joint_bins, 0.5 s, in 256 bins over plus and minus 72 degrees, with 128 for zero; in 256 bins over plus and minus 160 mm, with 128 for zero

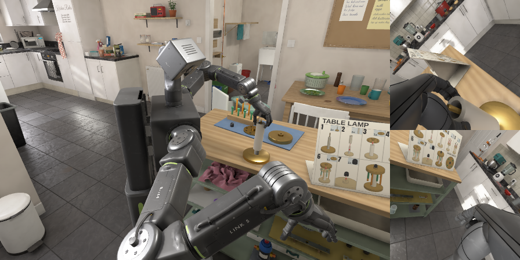R joints -64 60 92 126 90 -81 7, 314 -474 1024, 0 0 -100, 100 0 0, 81, tips 13 -10 103, 18 89 104, 3 90 105, -11 90 102, -24 88 86. L joints 123 52 -115 120 91 -49 27, 480 123 1014, 1 2 -100, -74 67 1, 35, tips 13 -14 104, 20 -61 105, 5 -62 105, -8 -35 47, -18 -35 42. Torso joints 659. Base. Camera 10 -772 1476, 14 88 -45, 99 -16 -1

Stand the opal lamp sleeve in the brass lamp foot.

128 128 128 128 128 128 128 255 128 128 128 128 128 128 128 128 128 128 128 128 128 128 128 124 128 126 129 121 131 131 125 127 145 132 129 118 130 128 119 130 128 129 128 128 128 128 128 128 128 128
